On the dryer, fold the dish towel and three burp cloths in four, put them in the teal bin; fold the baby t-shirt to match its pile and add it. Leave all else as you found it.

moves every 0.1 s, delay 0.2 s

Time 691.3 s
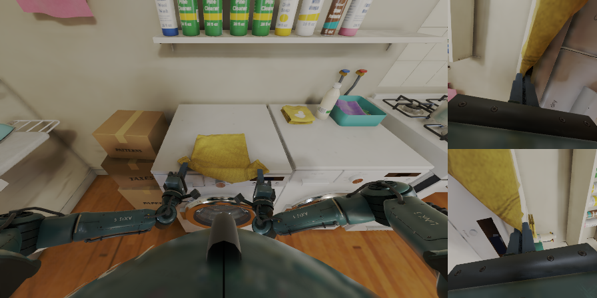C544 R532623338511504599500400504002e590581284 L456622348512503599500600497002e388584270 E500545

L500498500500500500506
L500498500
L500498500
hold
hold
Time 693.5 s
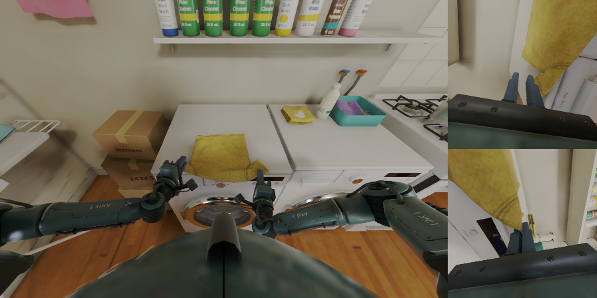C544 R532623338512504599500400504002e590581284 L457609344514524596496597476015e381574271 E500545

L515497532483503503500e516479531
L515497531483503503500e519480530
L516499530484503503500e521482528
L517504530488503502500e525488526
L518510530492502501500e526494522
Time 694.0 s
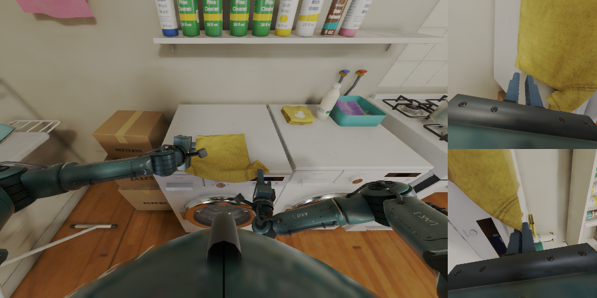C544 R532623338512504599500400504002e590581284 L466606361517555582488584446012e388564287 E500545

L518513529493502501500
L517512528494502502500
L516511526495501502500
L515511525495501501500
L514510524495502501500
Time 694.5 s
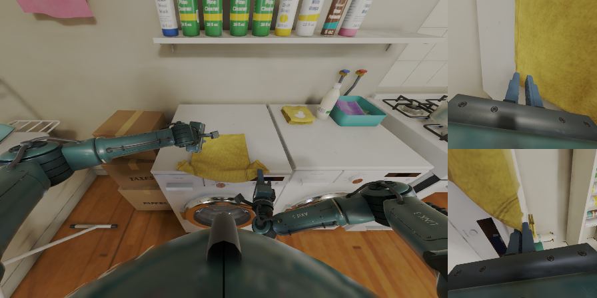C544 R532623338512504599500400504002e590581284 L475610377518568571483573434012e403560298 E500545

L513509522496502501500
L511510518
L508512514499500500500
L506512511
L504509509
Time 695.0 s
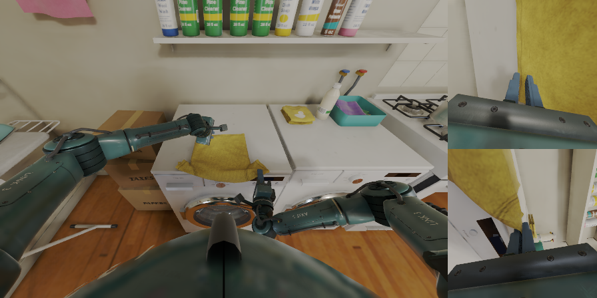C544 R532623338512504599500400504002e590581284 L482615389519574565480568429012e417560304 E500545

L502505505
hold
L500500500
hold
hold
L500502500
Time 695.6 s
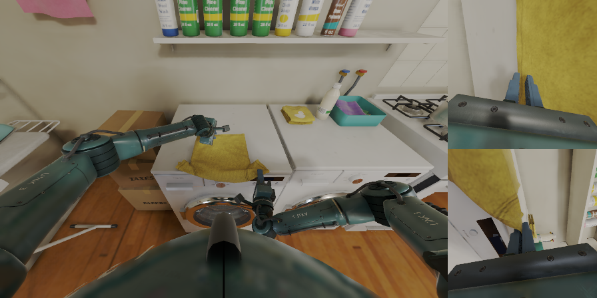C544 R532623338511504599500400504002e590581284 L484619393519574565480567429012e423562305 E500545

L500503500
L500503500
L500503500
L500504500
L500504500
L500503500
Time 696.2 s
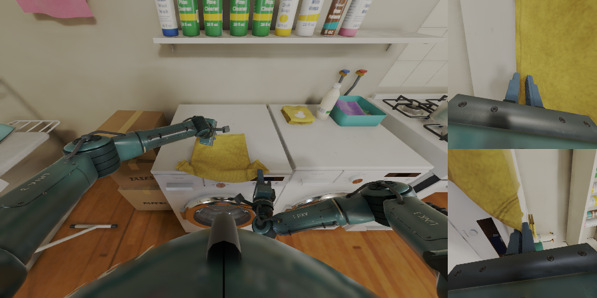C544 R532623338512504599500400504002e590581284 L484620393519574565480567429012e423563305 E500545

L500503500
L500504500499500501500
L500504500
L500503500
L500504500
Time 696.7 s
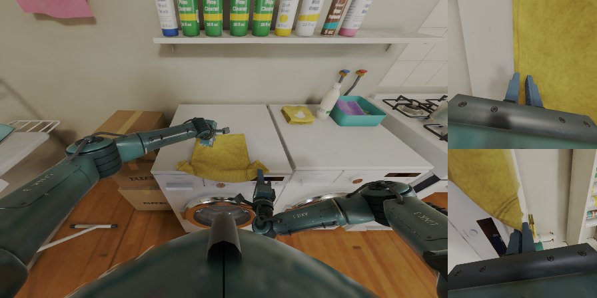C544 R532623338512504599500400504002e590581284 L484622393518574564480567429012e424564305 E500545

L500500500
hold
hold
hold
hold
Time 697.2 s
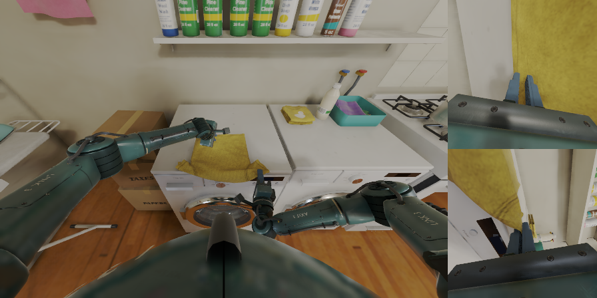C544 R532623338512504599500400504002e590581284 L484623393518575564480567428012e424564305 E500545

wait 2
R500500502 L500500502
R500500504 L500501505
R500500507 L500500507
R500500508 L500500508
R500499509 L500501509
R500499510 L500500510501500500500
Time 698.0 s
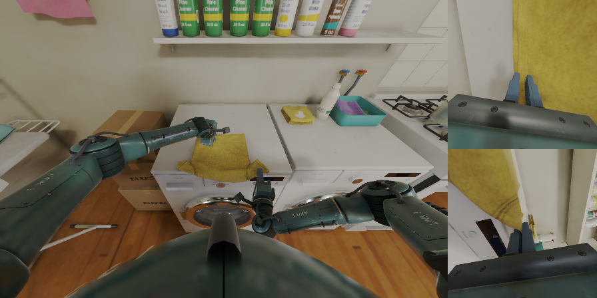C544 R532623339511504599500400504002e590581285 L484623394518575564480567428012e426564305 E500545

R500500511 L500500511
R501500512 L500501512
R500500511 L500501512
R500500511 L500501512
R500500511 L500501512
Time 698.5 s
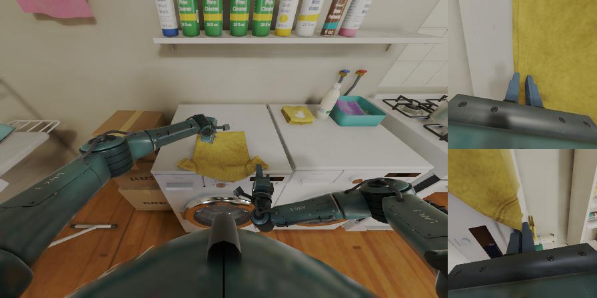C544 R533623345512504599500400504002e590580286 L484623400518574565480567429012e431563306 E500545

R500500511 L500501511
R500500510 L500501510
R500500509 L500501509
R500499507e498496504 L500501508
R500500505 L500501506
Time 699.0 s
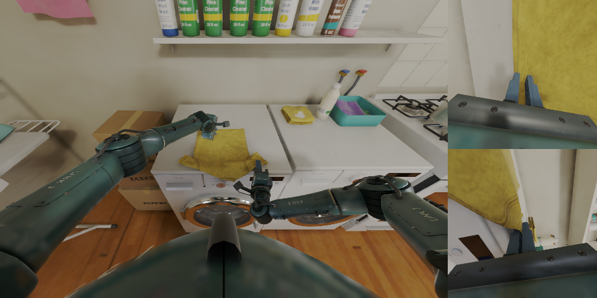C544 R533623351512504599500400504002e589579287 L484623406518574565480567429012e439563307 E500545

R500500503
hold
hold
hold
R500499500500500497500
